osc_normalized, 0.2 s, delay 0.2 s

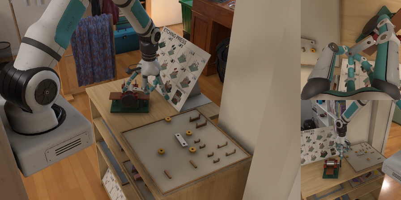R 582 168 151, -3 2 -100, 86 51 -1, 18, tips 0 -19 146, 95 -31 143, 9 13 145, -9 13 145, -95 -30 143. Base. Camera -127 -704 842, 53 64 -55, 77 -64 -1

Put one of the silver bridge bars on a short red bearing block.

[0.077, 0.268, 0.136, 0.017, 0.010, 0.191, 0.96, 0.000, 0.000, 0.000, 0.000, 0.000, 0.000, 0.006, -0.001, 0.005, 0.000, 0.000, 0.000, 0.000, 0.000, 0.000, 0.000, 0.000, 0.000]
